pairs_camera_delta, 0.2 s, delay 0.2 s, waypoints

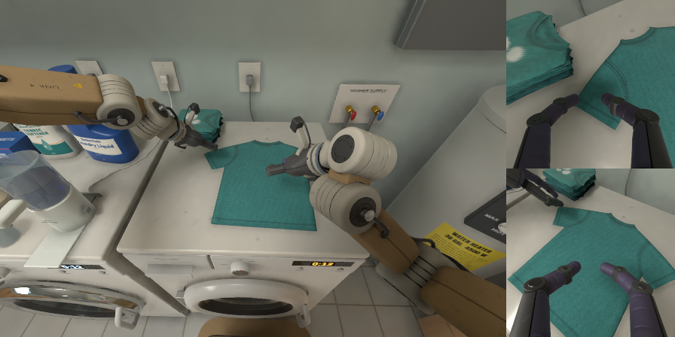R 67 -10 505, -36 4 93, 87 -36 35, 26, tips 0 -22 146, 0 21 147. L -144 -75 652, 32 13 94, 87 36 -35, 29, tips 0 23 146, 0 -23 147. Base. Head 3 46. Camera 476, 0 -69 -72

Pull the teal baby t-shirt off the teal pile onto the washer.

R: position x=-23 y=+18 z=-1 rotation rx=+0.3 ry=+0.2 rz=+0.1 grip=-1 thumb thumb_x=+0 thumb_y=+0 thumb_z=+0 index index_x=+0 index_y=+0 index_z=-1 | L: position x=+0 y=+2 z=+3 rotation rx=-0.1 ry=-0.2 rz=+0.0 grip=-1 thumb thumb_x=+0 thumb_y=+0 thumb_z=+0 index index_x=+0 index_y=+0 index_z=+0 | base forward=+0 left=-1 turn_left=+0.0 | head pan=-0.2 tilt=+0.0
